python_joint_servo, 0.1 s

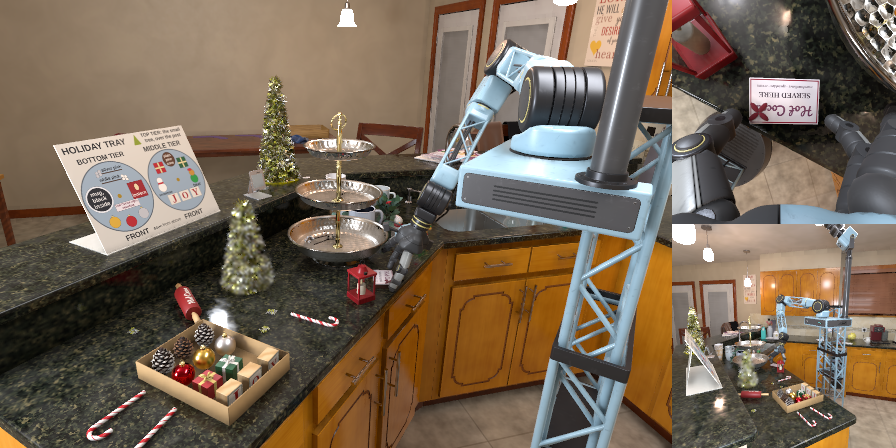R joints 66 79 31 131 14 -30 -13, 472 -139 31, 35 18 -92, 50 -86 2, 116, tips 0 -71 176, 30 125 156, 0 68 178, -30 125 157. Torso joints 877. Base. Camera -94 1044 681, 52 -78 -35, -83 -56 1
arm.servo_j([1.160, 1.377, 0.534, 2.279, 0.252, -0.520, -0.234])
arm.gripper.move(0.116)
arm.move_thumb(0.000, -0.071, 0.176)
arm.move_index(0.030, 0.125, 0.156)
arm.move_middle(0.000, 0.068, 0.178)
arm.move_ring(-0.030, 0.125, 0.157)
torso.move(0.877)
base.move(0.000, 0.000, 0.000)

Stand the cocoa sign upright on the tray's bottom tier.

arm.servo_j([1.160, 1.380, 0.533, 2.276, 0.250, -0.519, -0.234])
arm.move_thumb(0.000, -0.070, 0.176)
